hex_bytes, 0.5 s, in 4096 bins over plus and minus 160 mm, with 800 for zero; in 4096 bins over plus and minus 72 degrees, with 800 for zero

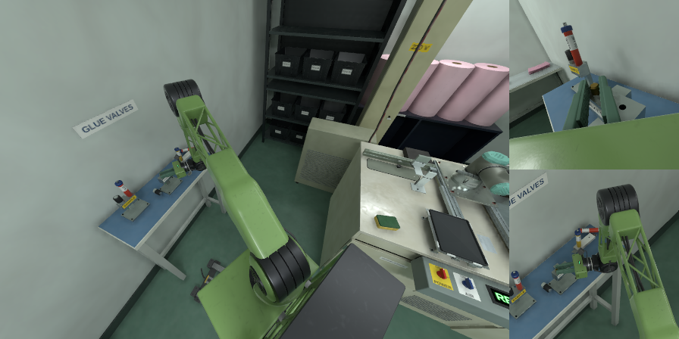R -557 749 659, -87 1 -49, -49 0 87, 17. Base. Camera 877, 0 73 69, 100 0 0

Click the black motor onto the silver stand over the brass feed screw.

8257F8754800800800C46800800800
